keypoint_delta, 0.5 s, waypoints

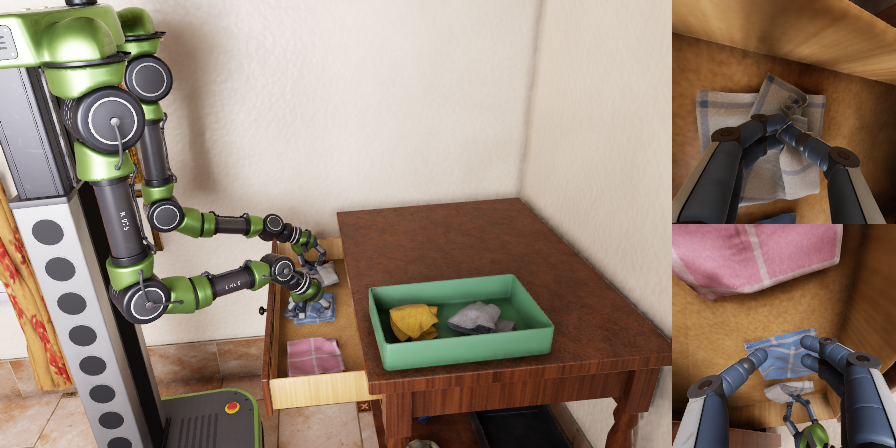R -123 859 1203, -3 90 43, -100 -5 4, 36, tips 0 -27 146, 12 26 146, -12 26 146. L -115 896 1533, 33 92 22, 93 -35 9, 0, tips 0 5 142, 12 -6 145, -12 -5 144. Base. Camera 1542, -2 43 90, 100 5 0

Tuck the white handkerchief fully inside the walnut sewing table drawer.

R500500500504500500495500500t500500500i500500500m500500500 L525497508468512498467507497t500477485i500520489m500519490
